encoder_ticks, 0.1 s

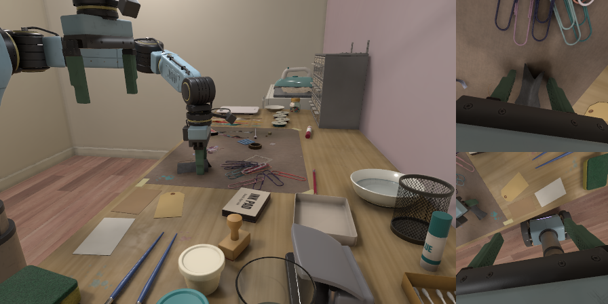R joints 106 -2 -88 69 -76 97 -109, 450 69 249, 0 0 -100, 0 -100 0, 110. L joints 88 50 -105 85 90 -73 55, 498 322 13, 0 0 -100, 33 -94 0, 56. Torso joints 175. Camera 843 -338 312, -35 88 -33, 93 37 -2
3250,2031,1051,2830,1183,3157,813,110,3047,2612,854,3018,3073,1213,2679,56,175

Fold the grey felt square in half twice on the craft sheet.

3250,2031,1051,2830,1183,3157,813,110,3054,2625,854,3050,3068,1207,2697,56,175
